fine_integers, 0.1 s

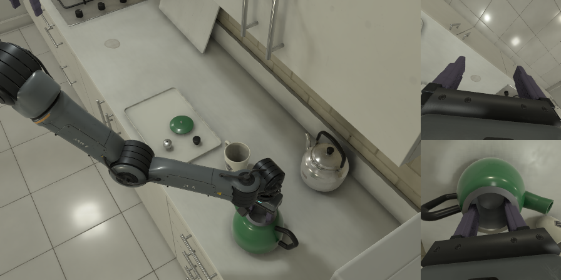R 265 -760 113, 0 0 -100, 11 99 0, 50. L 498 262 361, 0 0 -100, 0 100 0, 94. Base. Camera -327 -910 1215, 55 29 -78, 47 -88 0
26545,-76043,11274,1682,31339,55,4984,49838,26208,36073,0,-31414,7,9400,0,0,0

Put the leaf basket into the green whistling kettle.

26504,-75956,11074,1698,31342,28,3984,49827,26227,36091,-1,-31414,3,9400,-1,-4,-1
